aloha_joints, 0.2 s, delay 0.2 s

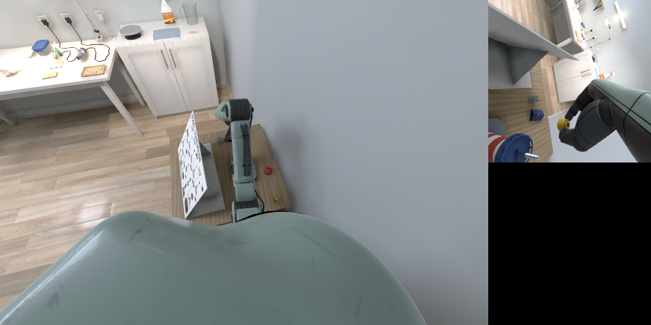R joints -41 24 112 8 -90 -50, 540 420 1012, 48 -4 -88, 10 100 1, 9, tips 19 35 148, 22 73 150, 8 54 75, -14 51 68. Torso joints 643. Base. Head 35 58. Camera 86 40 1609, 44 30 -85, 57 -82 0
[-0.708, 0.425, 1.947, 0.146, -1.579, -0.871, 0.08, 0.019, 0.035, 0.148, 0.022, 0.073, 0.150, 0.008, 0.054, 0.075, -0.014, 0.051, 0.068, 0.643, 0.000, 0.000, 0.000, 0.610, 1.011]

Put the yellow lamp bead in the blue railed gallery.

[-0.702, 0.353, 2.157, 0.053, -1.699, -0.825, 0.00, 0.021, 0.045, 0.146, 0.023, 0.064, 0.148, 0.008, 0.054, 0.075, -0.013, 0.051, 0.068, 0.643, 0.000, 0.000, 0.000, 0.609, 1.011]
